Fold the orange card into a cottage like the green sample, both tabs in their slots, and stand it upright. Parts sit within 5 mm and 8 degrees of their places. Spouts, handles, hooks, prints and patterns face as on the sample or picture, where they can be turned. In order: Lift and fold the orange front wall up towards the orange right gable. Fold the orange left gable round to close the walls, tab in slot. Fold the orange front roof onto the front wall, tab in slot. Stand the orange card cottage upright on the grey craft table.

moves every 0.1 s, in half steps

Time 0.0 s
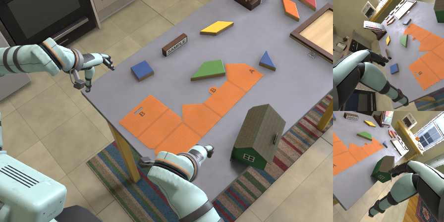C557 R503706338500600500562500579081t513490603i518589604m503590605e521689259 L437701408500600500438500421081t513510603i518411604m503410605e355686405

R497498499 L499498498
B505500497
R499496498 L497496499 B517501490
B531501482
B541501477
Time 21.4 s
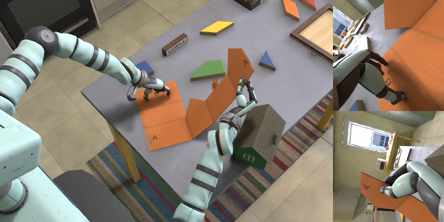C557 R542715410494456590590537524000t513533604i519542606m503544605e489743304 L472776441500600500403500474047t512501602i512420603m505463562e396682428

R501496497t502513495i498490496m501498499
R503496498
R502498499 Lt499499500
hold
Li500501500
hold
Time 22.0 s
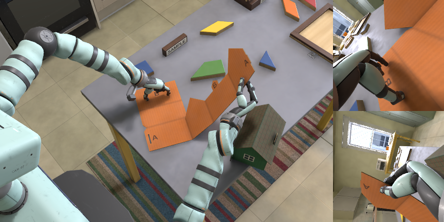C557 R543715410494456590590537524000t513533604i518542606m504544605e489743304 L472776441500600500403500474047t511501602i513420603m505463562e395683428

R496496498501500497500 Lt499499499
R491492497500500493500 Lt498499499
R479486494503500486500 Lt497498500
R466480489507500478500 Lt501500501
R457478485509500470500 Lt501500501
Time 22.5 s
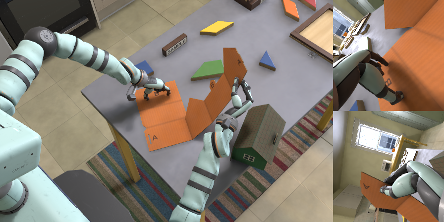C557 R537712408488454588594524525000t513533604i518542606m504544605e486745303 L472776442500600500403500474045t510500602i513421603m505463562e395683428

R451476484510500465500
R450480483510500465500 Lt501501500i500500499
R451484484511500462500 Lt502502500
R452486486511498462500 Lt503502500
R454488485512498463500 Lt504502500
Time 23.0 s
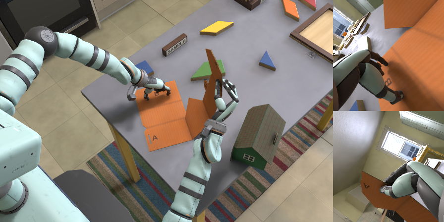C557 R523708404472454584596488526000t513533604i518542606m504544605e480748300 L472776442500600500403500474045t510500602i513421602m505463562e396682428

R456490484512500463500 Lt504503500i500500501
R457494485511500462500 Lt503503500
R460496486511500462500 Lt503502500
R462498487512500463500 Lt503501499
R465502487510500465500m500499500
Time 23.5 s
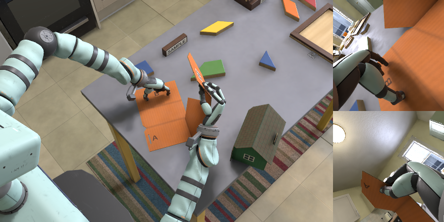C557 R511708401457458580586453522000t513533604i518542606m504544605e478749298 L472776442500600500403500474047t513502602i513420603m505463562e396683428

R466504489509500463500
R466504489511498462500
R467504490511498462500 Lt499500501
R469506489509500463500 Lt498499501i500499500
R471508488509500463500 Lt497499501
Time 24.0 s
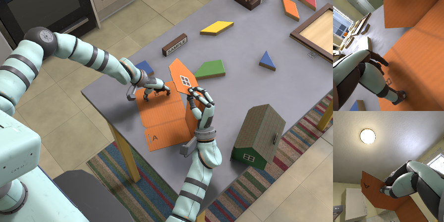C557 R502710398444469577564425517000t513533604i518542606m504544605e482749297 L472776442501600500403501474047t514502602i513421603m505463562e395683428

R469510489510498465500 Lt497498500
R470512491510498465500 Lt497497500i500499500
R470510491511500462500 L498506497500500500500t497497500
R470512491511500462500 Lt496497500
R472514490509500463500 Lt496497500
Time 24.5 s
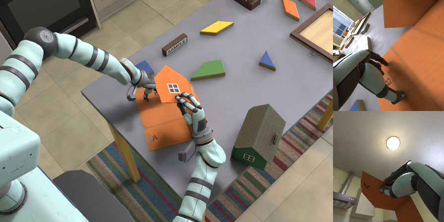C557 R493714396435483574534406508000t513533604i518542606m504544605e487747297 L472776441500600500404500474046t512500602i513420603m505463562e395683428

R471516493509500463500e533486495
R471518493511498462500e533486495
R473518492509498463500e523488499
R473518492509500463500
R475518490511500462500
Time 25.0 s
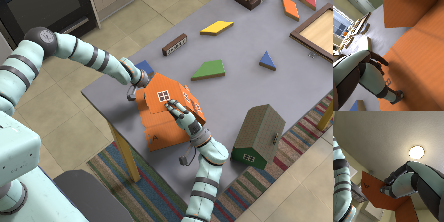C557 R485721394432501574498400499000t513533604i518542606m504544605e493744296 L472776441500600500404500474045t511499602i512420603m505463562e396683428

R476522492509498463500 Li500500499
R477522494509498463500
R478522493509500463500
R478522493509500463500
R479524494511500462500 Li500500501
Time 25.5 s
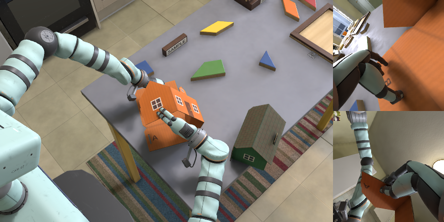C557 R479728392435517574464407490000t513533604i518542606m504544605e499742295 L472776441499600500404499474045t510499602i512420602m505463562e396682428

R479526494511500462500 Lt498499500
R478526493509500463500
R479528494509498463500
R481532493509498463500 Lt498500499
R481534493510500465500
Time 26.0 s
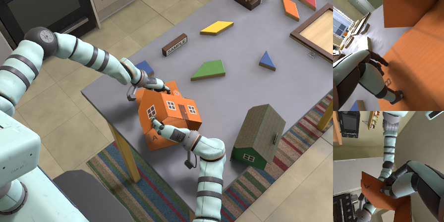C557 R474738391444532577434427482000t513533604i518542606m504544605e503739293 L472776441500600500403500474044t509499602i513421603m505463562e396683428

R482536495510500465500
R482536495509500463500 Lt502501501i500499500
R487536494509500463500 Lt504502501
R487536494509500463500 Li500498500
R487538494509500463500
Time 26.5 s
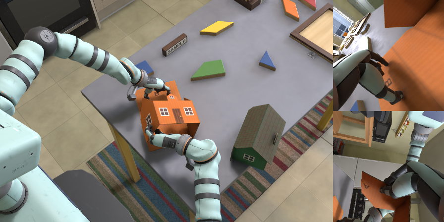C557 R470749390457542580413456477000t513533604i518542606m504544605e505738290 L472776442500600500403500474045t510500602i513421603m505463562e396683428

R488536496509500463500 Lt504502501
R488534496509500463500 Lt503502500
R489534495510500465500e503500493
R489532495510500467500e501502494 Lt503503500
R491528497506500470500e502498496 Lt503502500
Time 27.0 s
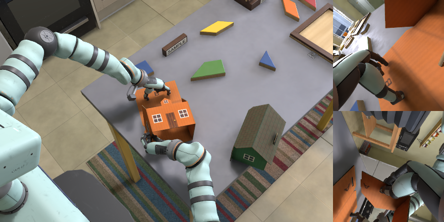C557 R468759389472546584404489474000t513533604i518542606m504544605e507738288 L472776442500600500403500474046t511501602i513420603m505463562e396683428

R493524497505500475500e503498498
R495516496505500482500 Lt504502500
R496508498502500489500 Li500500499
hold
Lt503501499
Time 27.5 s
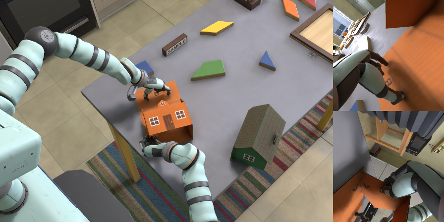C557 R467763389478547586403501474000t513533604i518542606m504544605e507737287 L472776442500600500403500474047t512502602i513420603m505463562e396683428

hold
Lt502501500i500501501
Lt502500500
R499496498499500503500 Lt501499500
hold
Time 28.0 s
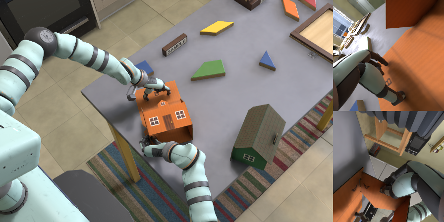C557 R467762389477547585403500474000t513533604i518542606m504544605e507737287 L472776442500600500403501474048t513502601i513420603m505463562e395683428

Lt499498500
R499500498 Lt498497500
Lt498496500
R501502497 Lt497496500
R501504497 Lt498496500i500502500
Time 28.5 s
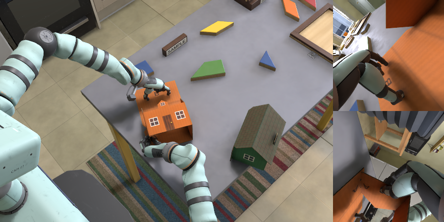C557 R467763389477547585403500474000t513533604i518542606m504544605e507738287 L472776442500600500403500474045t512499602i513420603m505463562e395683428

R499504498
R499502498
R500502500 Lt499497500
R500504500
L498502497
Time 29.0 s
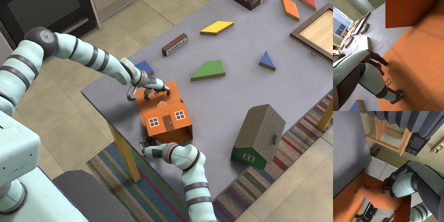C557 R467764389477547585403500474000t512533604i518542606m504544605e507738287 L472776441500600500403500474043t511497602i512420603m505463562e396683428

L498496497i500503501
L498488497
R500498500 L498478497t501503501i500500501
R499496498 L498478497t502505501i500499500
L499488496
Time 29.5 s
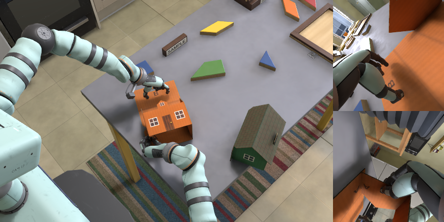C557 R467764389477547585403500474000t513533604i518542606m504544605e507738287 L471773441500600500403500474044t512499602i512421604m505463562e394680428

Li500499499
hold
L498496497
Lm500500501
Lt500502500i501497501m500500508
Lt500506501i503494502m499494525
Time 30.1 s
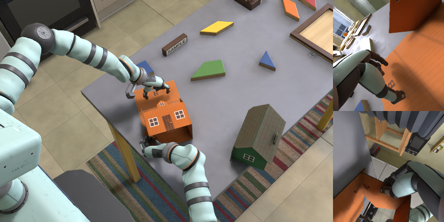C557 R467764389477547585403500474000t513533604i518542606m504544605e507738287 L471772441500600500403500474048t512502603i513418604m505464567e394680429

Lt500508501i505493501m498471539
Lt500508500i504494500m499453534
Lm499457519
Li501498500m500471504
Lm500486499
